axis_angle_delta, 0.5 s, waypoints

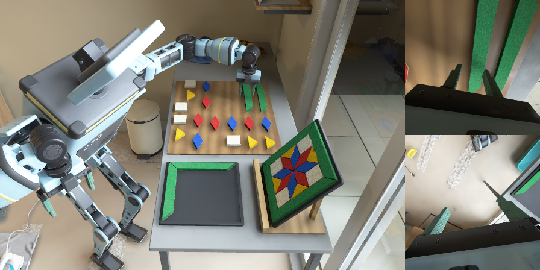R 332 -317 251, 0 0 -100, 20 98 0, 110. L 421 658 56, -1 -1 -100, 92 39 -1, 49. Base. Camera 927 -615 988, -38 64 -67, 86 51 0

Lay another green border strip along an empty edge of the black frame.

right position: 0.0 0.0 0.0
left position: -0.3 3.4 -0.6; rotation: 0.05 -0.02 1.00 6.8
base: 0.0 0.0 0.0
